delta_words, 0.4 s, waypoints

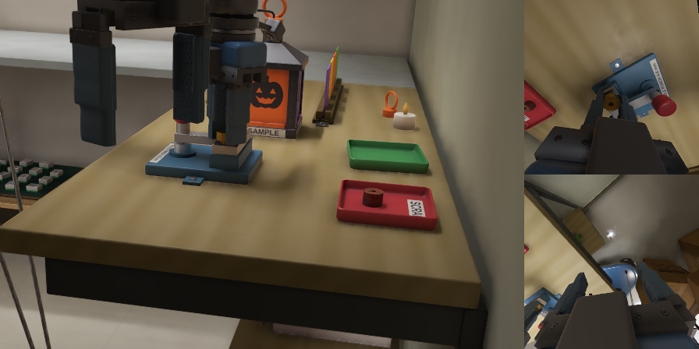R -87 123 521, 0 100 0, -56 0 -83, 94. L -36 217 855, 0 100 0, -64 0 77, 29. Camera 280, 1 31 95, 100 -5 0

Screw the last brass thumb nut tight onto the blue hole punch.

R right 0 L right 0 cw 2 open 12
